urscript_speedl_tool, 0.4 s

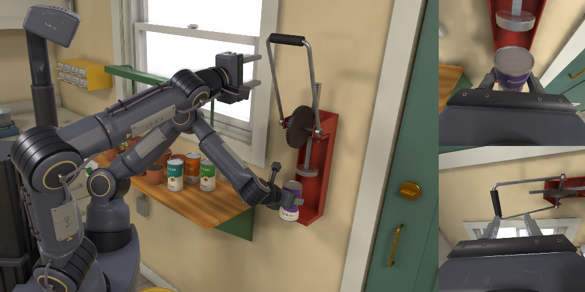R 96 164 967, 69 -9 72, 6 100 7, 54. L 262 611 1140, 63 42 65, 72 0 -70, 63. Camera 745, 1 36 93, 100 -4 0

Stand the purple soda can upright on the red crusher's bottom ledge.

speedl(in_tool([0.000, 0.000, 0.000, 0.00, 0.00, 0.00]), a=5) # right
rq_move(131) # right
speedl(in_tool([0.058, 0.000, 0.132, 0.01, 0.00, 0.00]), a=5) # left
rq_move(120) # left
